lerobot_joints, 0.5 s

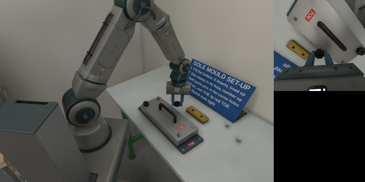R joints 52 34 3 117 -3 30 -47, 352 -340 99, 0 0 -100, -1 100 0, 30. Torso joints 581. Base. Camera -366 -315 711, 78 20 -59, 18 -98 -9
{"j1.pos": 51.8, "j2.pos": 33.6, "j3.pos": 3.0, "j4.pos": 116.6, "j5.pos": -3.3, "j6.pos": 30.0, "j7.pos": -46.8, "grip.pos": 28, "t1.pos": 581.3, "forward.pos": 0.0, "left.pos": 0.0, "turn_left.pos": 0.0}

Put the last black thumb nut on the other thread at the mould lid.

{"j1.pos": 70.5, "j2.pos": 33.8, "j3.pos": 8.8, "j4.pos": 117.5, "j5.pos": -10.1, "j6.pos": 29.6, "j7.pos": -75.9, "grip.pos": 23, "t1.pos": 581.3, "forward.pos": -0.1, "left.pos": 0.0, "turn_left.pos": 0.0}
